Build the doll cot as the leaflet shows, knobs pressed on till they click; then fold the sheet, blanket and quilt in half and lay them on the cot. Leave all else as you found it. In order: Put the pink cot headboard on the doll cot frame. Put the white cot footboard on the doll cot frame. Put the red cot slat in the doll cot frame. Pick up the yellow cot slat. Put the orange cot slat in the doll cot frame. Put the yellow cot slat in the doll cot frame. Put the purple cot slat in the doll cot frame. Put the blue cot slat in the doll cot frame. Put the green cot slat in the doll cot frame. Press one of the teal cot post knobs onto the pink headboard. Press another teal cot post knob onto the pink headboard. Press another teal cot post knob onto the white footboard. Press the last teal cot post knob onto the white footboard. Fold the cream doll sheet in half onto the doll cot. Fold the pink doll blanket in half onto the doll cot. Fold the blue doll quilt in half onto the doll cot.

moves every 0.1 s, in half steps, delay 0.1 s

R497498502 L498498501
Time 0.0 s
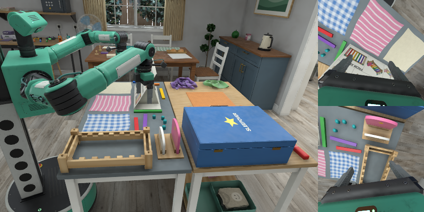C528 R488606466500600501547501412110e432574394 L443616588500600500453500588110e369573647

R498498501500502500500
R503500501500508500496
R506500499500514500500 L496498500
R509502499500518500496
R513502499499524498500
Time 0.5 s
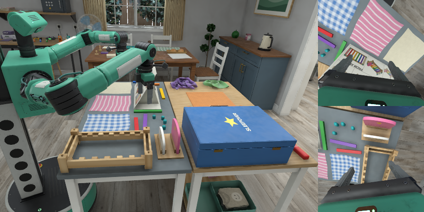C528 R490607465500600501541501409102e432574394 L443616588500600500453500588110e369573647

R516504500499530498497
R519504500500534500500
R519506500500534500496
R519506500500534500500
R521504499500534500496e507490512
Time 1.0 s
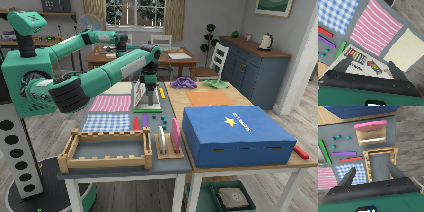C528 R495609465500600501514501401095e434573396 L443616588500600500453500588110e369573647

R521504499499534498500e505486513
R519504500499534498496e508488514
R519504500499532498500e508490514
R521504499500532500496
R518504499500534500500
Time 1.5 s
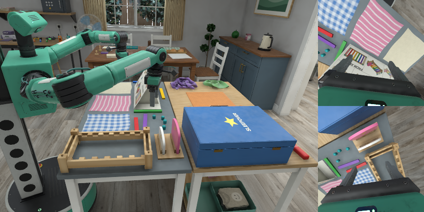C528 R501610465500600500483500401083e436570399 L442616588500600500453500588110e369572647

R518506499502534499496
R519506500501534497500
R521506499499534498497
R519504500500534500500
R519504500500532500496
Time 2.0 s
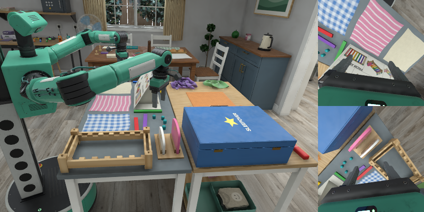C528 R507613465500600500453500412076e438570402 L442616588500600500453500588110e369573647

R519504500499532498500e514504515
R520504498499534498496e518514515
R520504498500534500500
R520506498500534500496
R519504500499534498500
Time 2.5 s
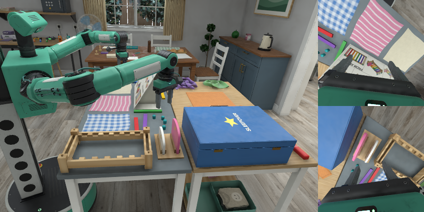C528 R513614464500600500428500430064e441571405 L443616588500600500453500588110e369573647

R519504500499534498496
R519504500499534498500
R519506500500534500497
R519504500500532500500
R519504500499532498496
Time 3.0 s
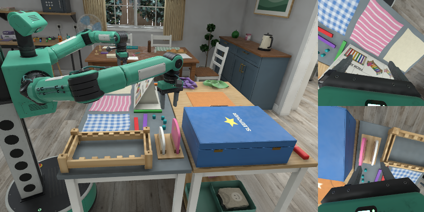C528 R519616464499600500410500456057e443570408 L442616588500600500453500588110e369573647

R518504499499532498500
R518504499502530499500
R516502500502528499500
R512502500499522498497
R507502500499518498500
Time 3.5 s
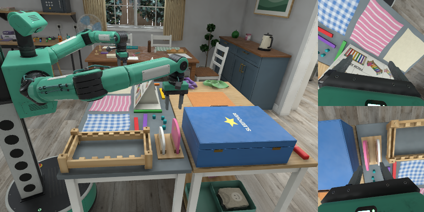C528 R524618464500600500402500482050e446570412 L443616588500600500453500588110e369573647

R505500501500514500500
R503498501500508500500
hold
hold
hold
hold
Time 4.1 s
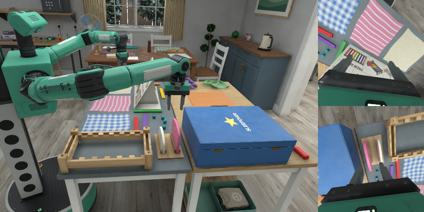C528 R526619464500600500401500490050e447570413 L442616588500600500453500588110e369573647

hold
R494494501
hold
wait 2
R503516505500500500496
R508538509500498500489
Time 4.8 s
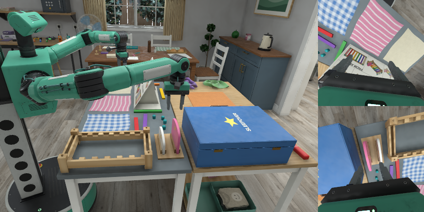C528 R525618464500600500401500490050e446570413 L442616588500600500453500588110e369573647

R514564512e521532515
R515580514500498500500e524544516
R510586508
R502580503499498498497
R497562502
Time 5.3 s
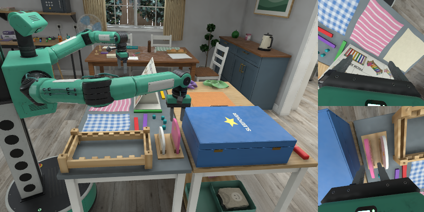C528 R529638466499600500401499489036e450578416 L443616588500600500453500588110e369573647

R497544502502500499500
R498522501
hold
hold
R496496500
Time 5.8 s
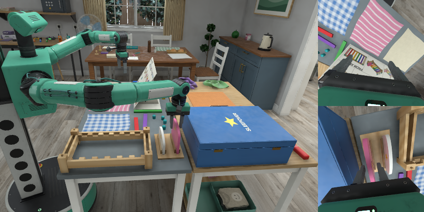C528 R529646467500600500401500488036e451582415 L443616588500600500453500588110e369573647

R496498500499500498464
hold
R498496501500500500500
hold
hold
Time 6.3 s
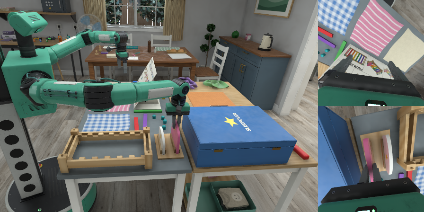C528 R529646466500600500401500488012e451582415 L443616588500600500453500588110e369573647

hold
R496482500
R496466500
R496446500
R496430500
R494414501e498468513
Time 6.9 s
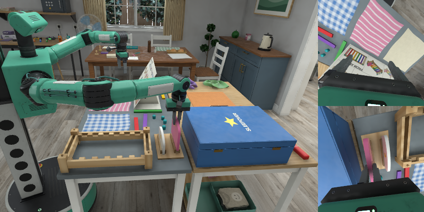C528 R529639466500600500401500488012e451580415 L443616588500600500453500588110e369573647

R490404499e497464511
R480408493e490470499
R466422486e483480482
R440452473e471496455
R418480465500502500500e456514431
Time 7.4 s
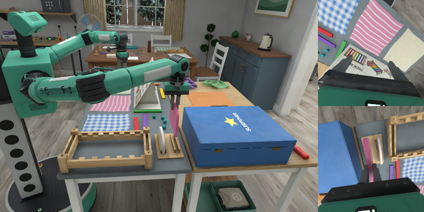C528 R524618464500600500401500488012e447573413 L443616588500600499453500588110e369573647

R406496460e453528426
R405498461e451534429
R411498465e453536437
R419504467e459538447
R441516475
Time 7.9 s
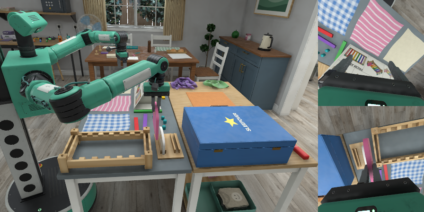C528 R501617454501600500401501489012e434580394 L442616588500600500453500588110e369573647

R460526484
R477530493
R488526496
R495512499
R496502500
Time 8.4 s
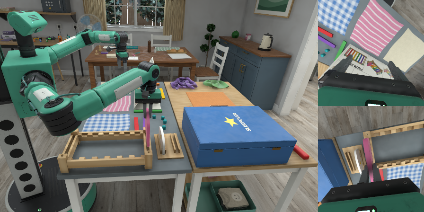C528 R494624451500600500401500489012e428588387 L443616588500600500453500588110e369573647

hold
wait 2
R498500501500502500500
R498506501
R499508498
R499508498
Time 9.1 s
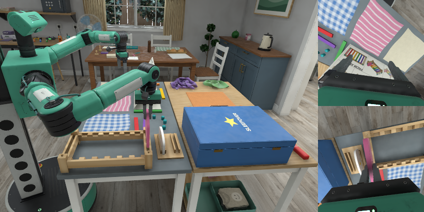C528 R494625451500600500401500490012e428588387 L442616588500600500453500588110e369572647

R497508499
R498508501
R498508501
R498508501
R496508500
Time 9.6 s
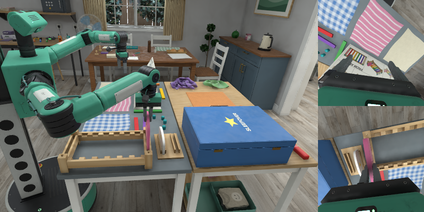C528 R494628451500600500401500490012e428589386 L442616588500600500453500588110e369572647

R496508500
R496508500
R497508499
R498508501
R497508502
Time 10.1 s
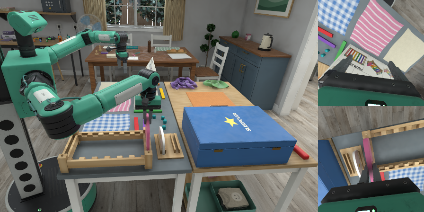C528 R494632450500600500401500490012e428590386 L442616588500600500453500588110e369572647

R497506502
R496508500
R497508499
R498508501
R498508501
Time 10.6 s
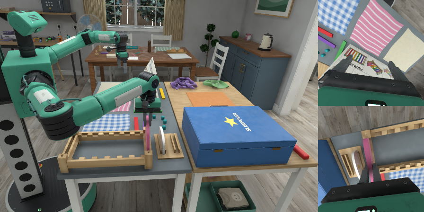C528 R494635450500600500401500490012e427591386 L442616588500600500453500588110e369572647

R497508502
R496506500
R497506499
R497508499
R498508501
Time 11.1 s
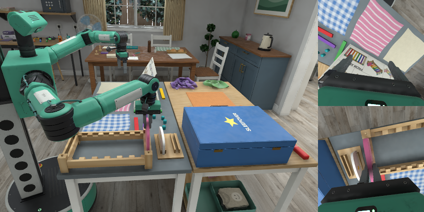C528 R494638450500600500401500490012e427592385 L442616588500600500453500588110e369572647

R497508502
R497508502
R496508500
R497508499
R497510499
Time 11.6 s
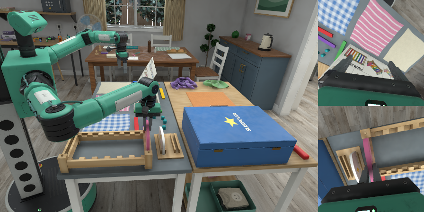C528 R494641451500600500401500490012e427592385 L442616588500600500453500588110e369572647

R498496501
hold
hold
R496496500
hold
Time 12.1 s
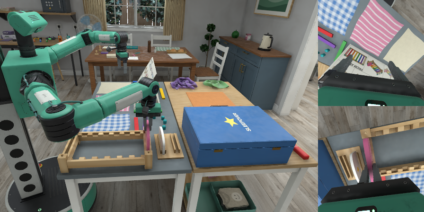C528 R494641451500600500401500490012e428592385 L443616588500600500453500588110e369573647

hold
R497498499500500500524
hold
hold
hold
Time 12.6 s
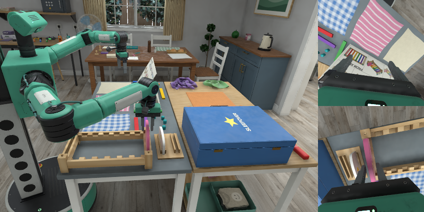C528 R494641450500600500401500490036e427592385 L442616588500600500453500588110e369572647

hold
hold
R497484502
R497468502
R498450501
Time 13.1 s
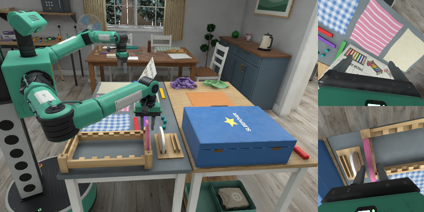C528 R494639451500600500401500490036e427592385 L443616588500600500453500588110e369573647

R502440503
R518442515
R537456531
R558474547e551450558
R567492553500498500500e553450566
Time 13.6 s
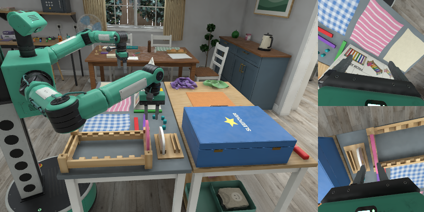C528 R500626455500600500401500490036e432587390 L442616588500600500453500588110e369572647

R562512549
R549534538499498498500
R527562521
R507582508
R497590499
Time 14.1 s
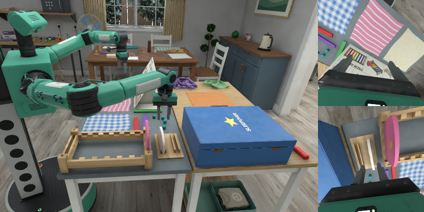C528 R513636464499600499401499488036e442580403 L443616588500600500453500588110e369572647

R495584499
R497572499e508518505
R497558499e506508506
R497542502
R496530500
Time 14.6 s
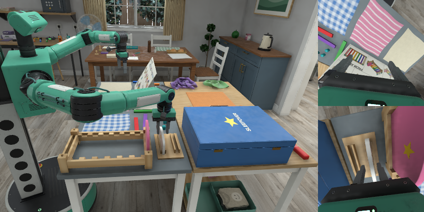C528 R513655464500600500401500489036e444586403 L443616588500600500453500588110e369572647

R497514499
hold
hold
hold
R497498502500500500464
hold
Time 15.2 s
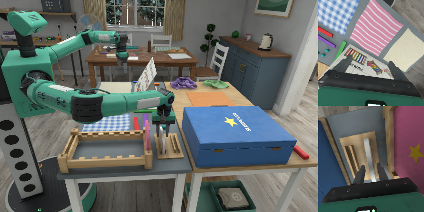C528 R513659464500600500401500489036e444587403 L442616588500600500453500588110e369572647

hold
hold
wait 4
R498494501 L497496502
R498486501e502490503 L497488502e503492498
R498474501e502478503 L497476499e503480498
